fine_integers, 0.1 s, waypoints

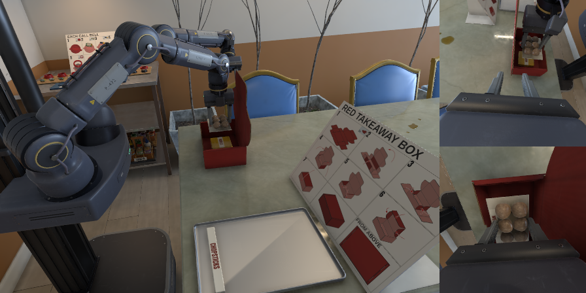R 530 147 124, 0 1 -100, 100 -2 0, 64. L 610 323 212, -3 -72 -69, -100 2 2, 40. Base. Camera 421 -770 571, 9 85 -52, 99 -14 -5
52951,14672,12367,-22389,-21987,-95,6379,60951,32302,21226,17241,-17525,7208,4043,0,0,0

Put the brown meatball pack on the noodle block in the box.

52937,14690,12406,-22388,-21994,-87,6181,60945,32308,21230,17250,-17488,7283,4043,4,3,3
